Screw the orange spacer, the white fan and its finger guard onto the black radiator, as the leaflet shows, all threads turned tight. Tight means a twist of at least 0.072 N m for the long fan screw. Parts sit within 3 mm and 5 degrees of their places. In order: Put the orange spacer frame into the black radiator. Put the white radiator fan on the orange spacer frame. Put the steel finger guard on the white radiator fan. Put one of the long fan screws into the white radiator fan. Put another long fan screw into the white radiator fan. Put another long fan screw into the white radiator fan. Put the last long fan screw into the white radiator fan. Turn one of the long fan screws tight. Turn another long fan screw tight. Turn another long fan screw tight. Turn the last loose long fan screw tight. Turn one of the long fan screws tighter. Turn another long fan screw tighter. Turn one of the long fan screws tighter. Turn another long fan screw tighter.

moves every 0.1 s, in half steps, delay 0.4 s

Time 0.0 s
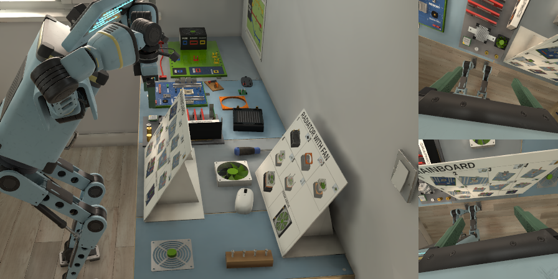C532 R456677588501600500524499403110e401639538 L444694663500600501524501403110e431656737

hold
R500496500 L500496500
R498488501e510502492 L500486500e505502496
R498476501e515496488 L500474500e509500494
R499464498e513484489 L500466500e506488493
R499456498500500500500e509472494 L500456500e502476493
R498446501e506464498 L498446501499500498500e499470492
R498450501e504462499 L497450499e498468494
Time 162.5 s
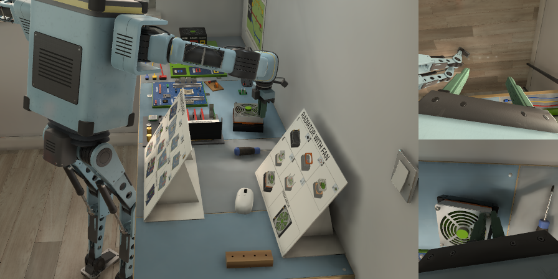C532 R560741683501600500547500412014e533658615 L344696766498600500520500598082e274650738

R500500500
hold
R500500500500508500486
R500500500500546500500e499494502
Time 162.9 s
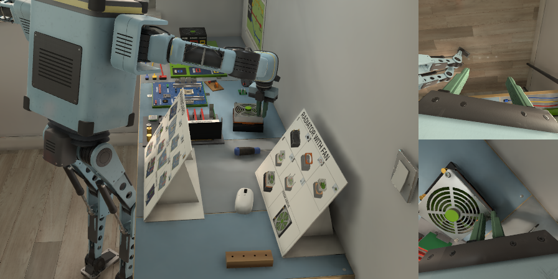C532 R560741683501600500589499454014e532658615 L344696766498600500520500598082e274650738

R500500500502588501500
R500500500502608501500
R500500500500610500500
R500500500500610500500
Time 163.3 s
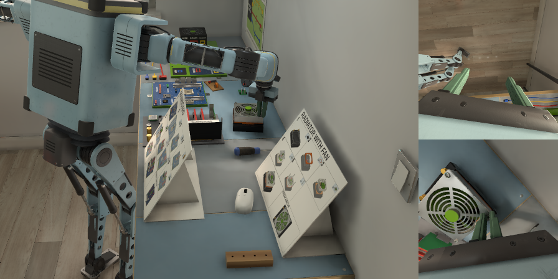C532 R560741683501600499585499448008e532658615 L344696766498600500520500598082e274650738

R500500500500610500500e502496501
R500500500500610500500
R500500500501610498500
R500500500501612498500
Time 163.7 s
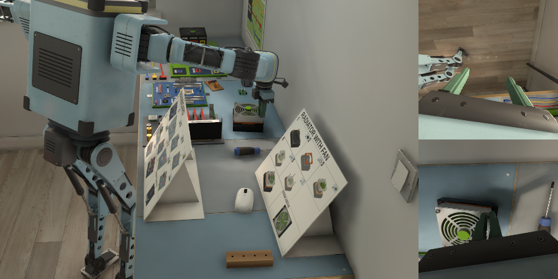C532 R560741683501600500523500403008e532658615 L344696766498600500520500598082e274649738

R500500500500612500500
R500500500500610500500
R500500500500610500500e499498502
R500500500500610500500
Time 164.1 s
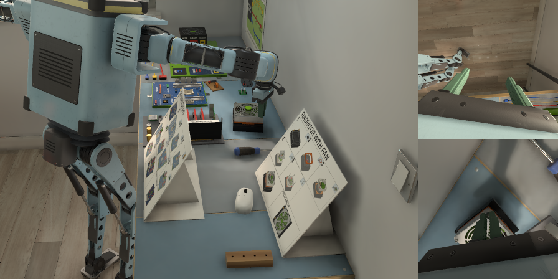C532 R560741682501600500443501418008e532658615 L345696766498600500520500598082e274650738

R500502500501610498500
R500500500501612498500
R500500500500604500500
R500502500500564500500
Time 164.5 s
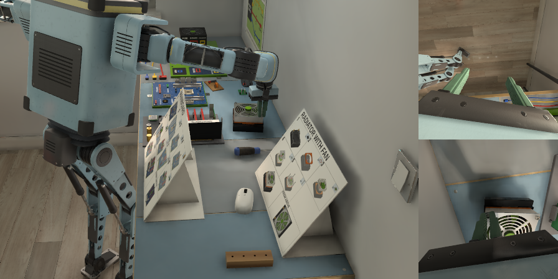C532 R560741682501600500401501488008e532658615 L344696766498600500520500598082e274650738

R500502500500522500500
hold
hold
R500500500500454500510e501494503
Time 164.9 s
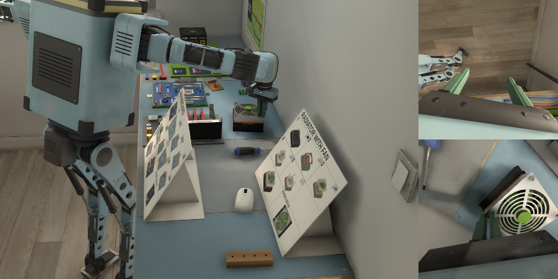C532 R560741683501600500420501560008e532659615 L344696766498600500520500598082e274649738

R500502500500408500506
R500502500500390500500
R500502500498390499500
R501502498498390499500
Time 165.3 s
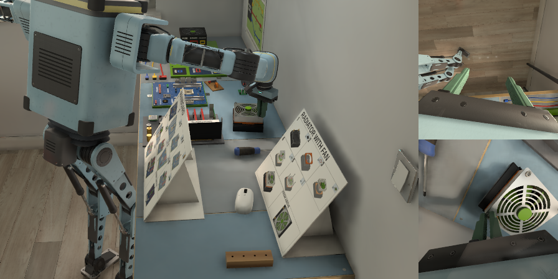C532 R560741683501600500420501560008e532659615 L344696766498600500520500598082e274649738

R501500498500390500500e502494501
R501500498500390500500
R500500500500390500500
R500502500500390500500
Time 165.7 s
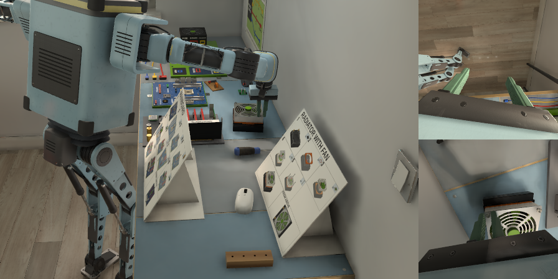C532 R560741683501600500401501483014e532659615 L344696766498600500520500598082e274649738

R503502499498390499500
R503500499498390499500
R500502500500388500500e501494503
R498502499499388502500
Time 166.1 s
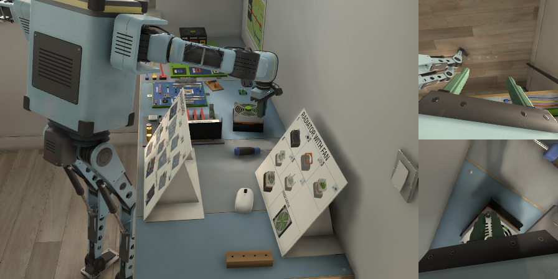C532 R560741683501600500447501415014e532658615 L344696766498600500520500598082e274650738

R500500500498390499500
R500500500500390500500
R500502500500398500500
R500500500500436500500
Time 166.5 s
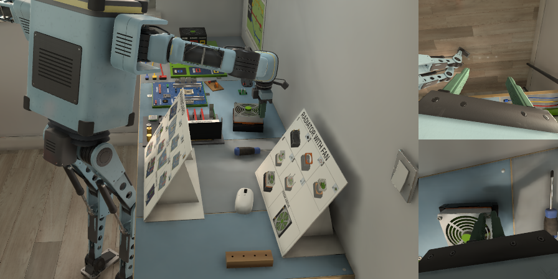C532 R560741683501600500528500404014e532658615 L344696766498600500520500598082e274649738

hold
hold
hold
R500502500500546500486
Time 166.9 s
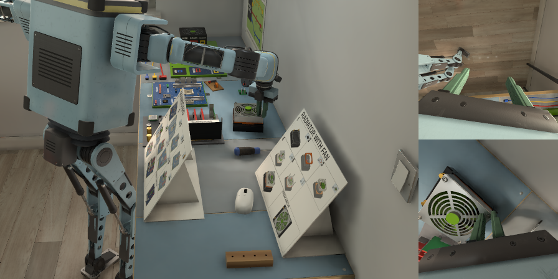C532 R560741683501600500586499450014e532658615 L344696766498600500520500598082e274649738

R500502500500592500500e501496503
R500502500500610500500
R500502500500612500500
R500502500500610500500
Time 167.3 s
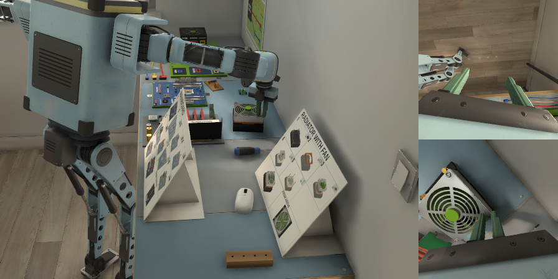C532 R560741683501600500586499449013e532658615 L344696766498600500520500598082e274649738

R500500500500466500500
hold
hold
hold
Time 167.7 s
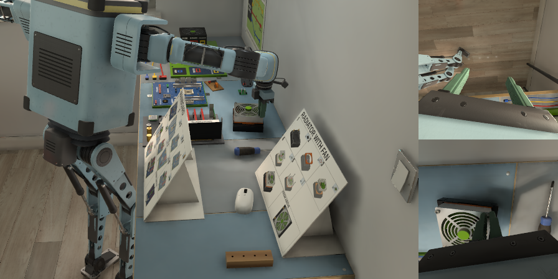C532 R560741683501600500522500402008e532658616 L344696766498600500520500598082e274649738

hold
R500500500500466500510
R500500500500432500506
R500502500500420500500
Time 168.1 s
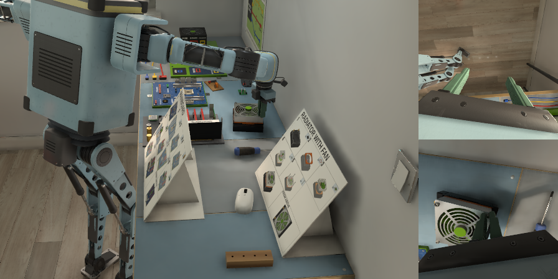C532 R560741683501600500546500411008e532658615 L344696766498600500520500598082e274650738

R500502500500426500500e501494503
R500502500498454499500
hold
R500502500500498500500
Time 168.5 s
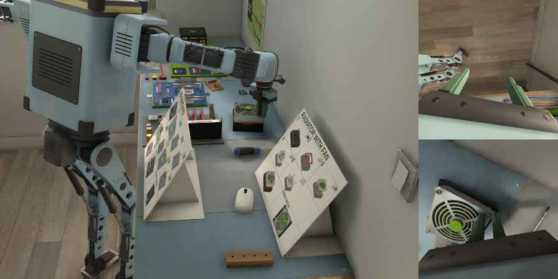C532 R560741683501600500572499430014e532658615 L344696766498600500520500598082e274649738

hold
hold
hold
R501502498500546500486
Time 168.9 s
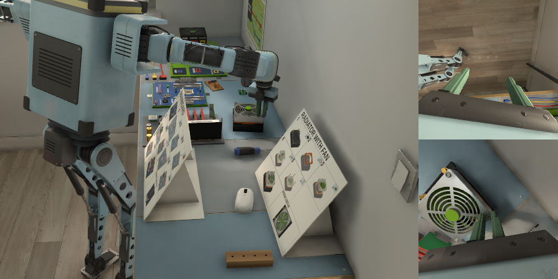C532 R560741683501600500588499453014e532657616 L344696766498600500520500598082e274650738

R501502498500594500500
R500502500500610500500
R500502500500612500500
R500502500500612500500
R500502500500606500500e500496500
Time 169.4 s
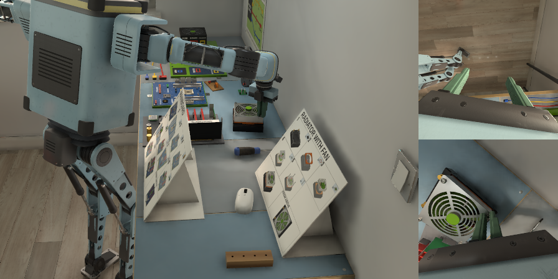C532 R560741683501600500575499434008e532657616 L344696766498600500520500598082e274650738

R500502500500580500500
R500500500500470500500
hold
hold
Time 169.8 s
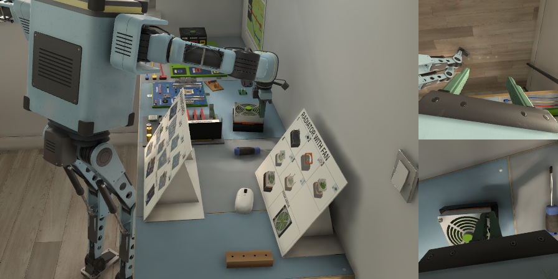C532 R560741683501600500502500400008e532658615 L344696766498600500520500598082e274650738

hold
hold
R500500500500462500510
R500500500500424500506
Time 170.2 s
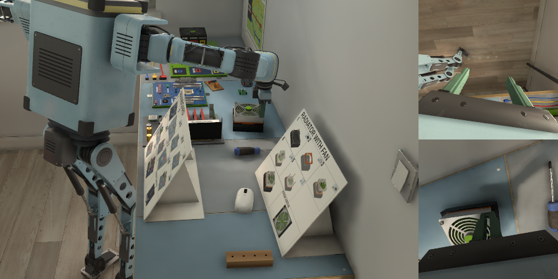C532 R560741683501600500506500400008e532658615 L344696766498600500520500598082e274650738

R500500500500410500500
R500502500500410500500
R500502500500410500500
R500502500500416500500
R502502501500448500500
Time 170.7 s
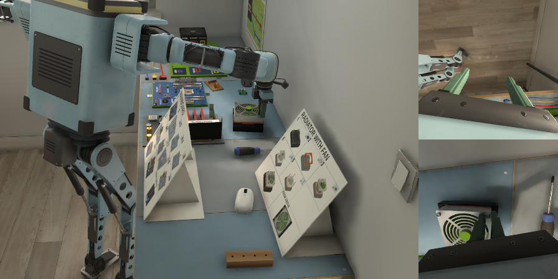C532 R560741683501600500533500406017e532658615 L344696766498600500520500598082e274650738

R502502501500482500500
hold
R500502500500500500500
R500502500500508500486
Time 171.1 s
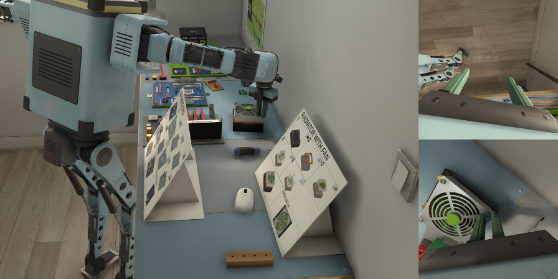C532 R560741683501600500584499446014e532658615 L344696766498600500520500598082e274650738

R500502500500546500500
R500502500500588500500
R500502500500608500500
R500502500500612500500e501496503
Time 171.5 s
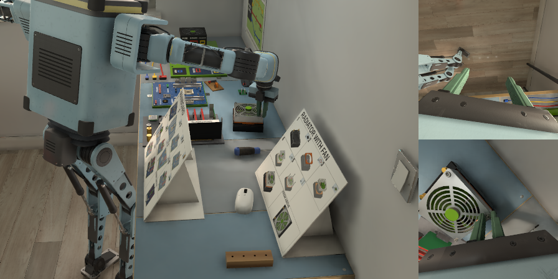C532 R560741683501600500589499454014e532658615 L344696766498600500520500598082e274650738

R500502500500612500500
R500502500500608500500
R500502500500582500500
R500500500500468500500
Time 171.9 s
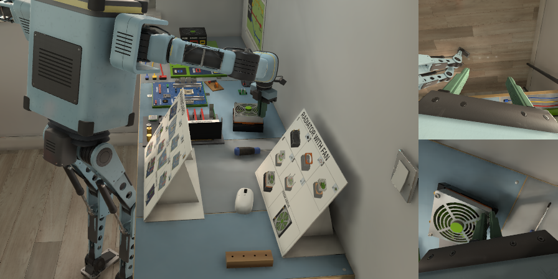C532 R560741683501600500552500415008e532659615 L344696766498600500520500598082e274650738

hold
hold
hold
hold
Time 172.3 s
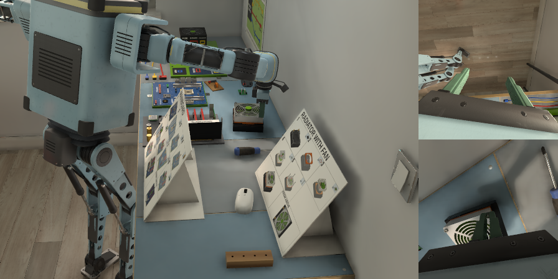C532 R560741683501600500480500402008e532659615 L344696766498600500520500598082e274650738

R500500500500464500510
R500500500500426500506
R500502500500412500500
R500504500500410500500e501496504
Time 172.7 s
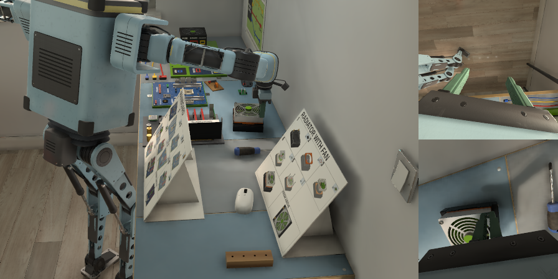C532 R560741683501600500507500400008e532659615 L344696766498600500520500598082e274650738

R500506500500410500500
R502508501500416500500
R500508500500448500500
hold
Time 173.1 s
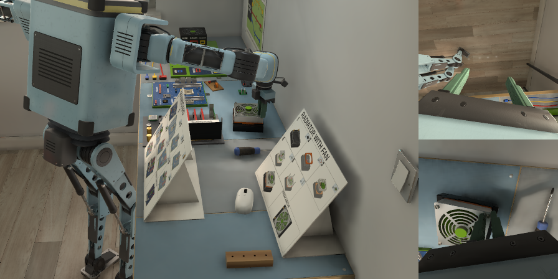C532 R560741683501600500541500409014e532659615 L344696766498600500520500598082e274650738

hold
hold
R501508498500546500486
R501508498500594500500
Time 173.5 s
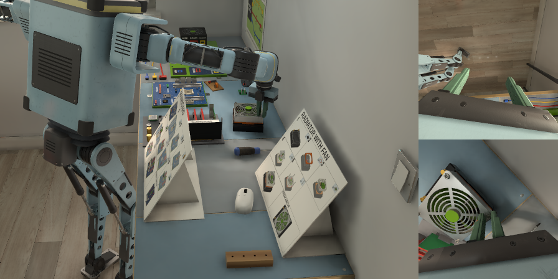C532 R560741683501600500588499452014e532658615 L344696766498600500520500598082e274649738

R501508498500610500500
R500508500499612502500e501500503
R500508500500614500500e501498503
R500508500500614500500e500502500
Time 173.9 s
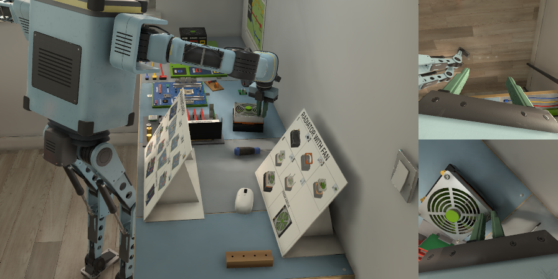C532 R560741683501600500581500442013e532659615 L344696766498600500520500598082e274649738

R500508500500614500500e500502500
R500508500500612500500
R500508500500612500500
R500508500500606500500
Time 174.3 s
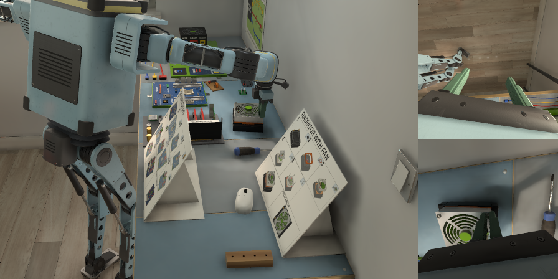C532 R560741683501600500512500401008e532658615 L344696766498600500520500598082e274650738

R500508500500568500500
R500508500500526500500
hold
hold
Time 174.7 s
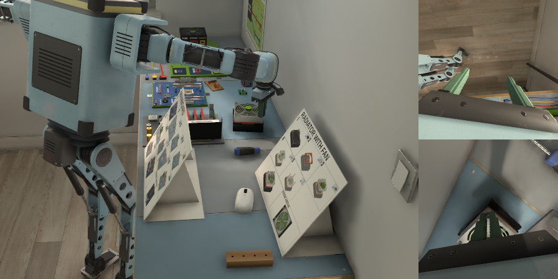C532 R560741682501600500435501424008e532659615 L344696766498600500520500598082e274650738

R502502501500500500500
hold
hold
hold
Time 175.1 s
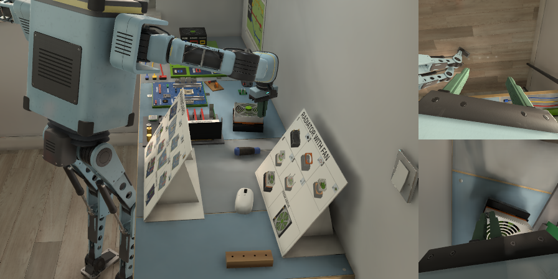C532 R560741682501600500416501446008e532659615 L344696766498600500520500598082e274650738

R500500500500500500500
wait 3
R500504500500456500510
R500506500500418500506
R500508500500438500500
hold
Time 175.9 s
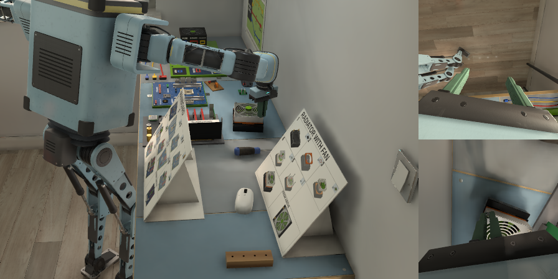C532 R560741682501600500416501446008e532659615 L344696766498600500520500598082e274650738

hold
R500508500500500500500
hold
hold
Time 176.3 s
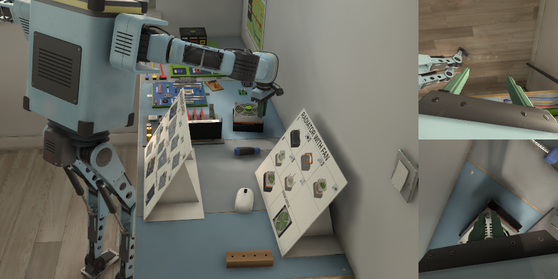C532 R560741682501600500443501418014e532659615 L344696766499600500520500598082e274650738

R500508500500546500486
R500508500500594500500
R499508502500612500500
R499508502500612500500e501500504
R499508502500612500500
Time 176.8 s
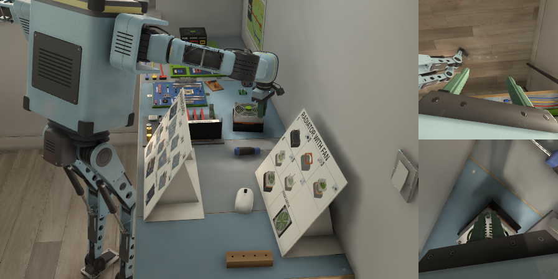C532 R560741682501600500441501419014e532659615 L344696766498600500520500598082e274650738

R501508503500612500500
R501508503500614500500
R502508501500606500500
R502508501500566500500
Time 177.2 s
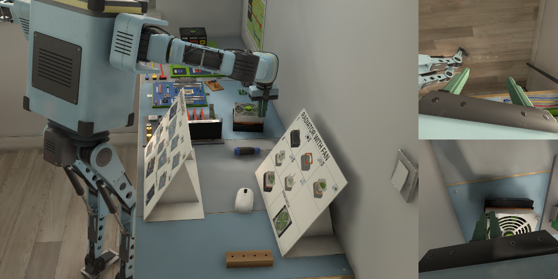C532 R560741682501600500401501488008e532660615 L344696766498600500520500598082e274650738

R500508500500526500500
hold
hold
R502500501500500500500
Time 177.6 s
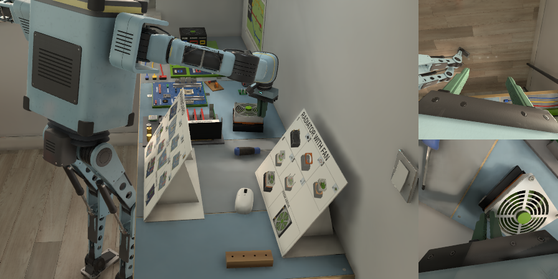C532 R560741683501600500420500560008e532660615 L344696766498600500520500598082e274650738

hold
hold
hold
R500500500
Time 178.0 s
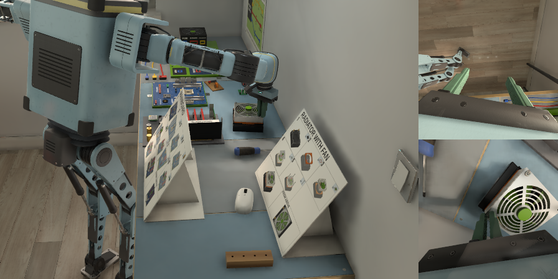C532 R560741683501600500423500564008e532660615 L344696766498600500520500598082e274650738

hold
hold
hold
R500500500500500500518
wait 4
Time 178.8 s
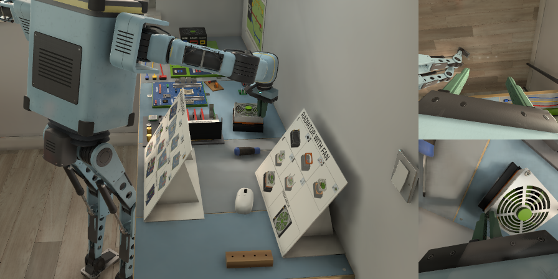C532 R560741683501600500423500564008e532660614 L344696766498600500520500598082e274650738

R500498500500472500500
R500496500498430499500
R496488505498404499500
R486480514500396500500
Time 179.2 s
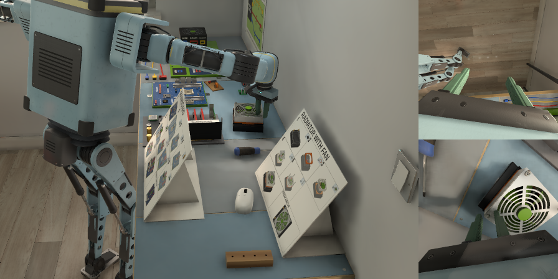C532 R560741683501600500423500564026e532660614 L344696766498600500520500598082e274650738

R476482526500394500500
R467492535500394500500
R462498542500396500500e503498527
R462498542500396500500e504496531
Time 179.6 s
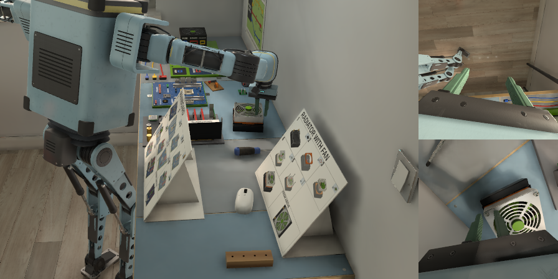C532 R559739684501600500401501515026e532660615 L344696766498600500520500598082e274650738

R462498542499396502500
R460500541499394502500
R462500542500394500500
R462498542500396500500
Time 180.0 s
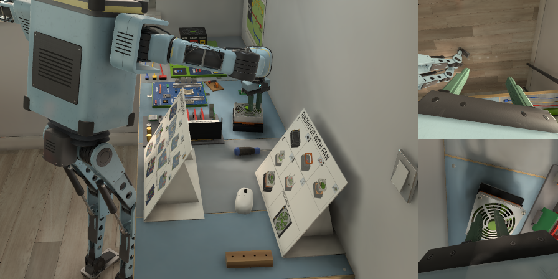C532 R553737690502600500415501448026e532660618 L344696766498600500520500598082e274650738

R460498541500396500500
R460498541500396500500e499496538
R467506535499396502500
R476516527499394502500
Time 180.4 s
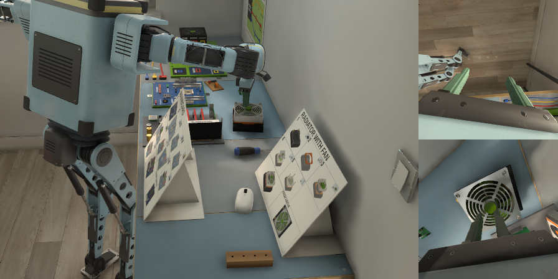C532 R543737700502600500488500401026e533660625 L344696766498600500520500598082e274650738

R484522516500394500500
R494520506502396501500
R499512502500424500500
R500504500500466500500
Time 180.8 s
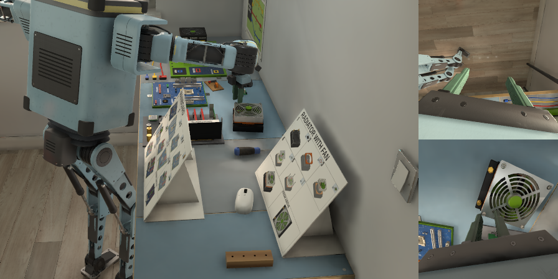C532 R536737708501600500562499422026e532660633 L344696766498600500520500598082e274650738

R500500500
hold
hold
R504498501
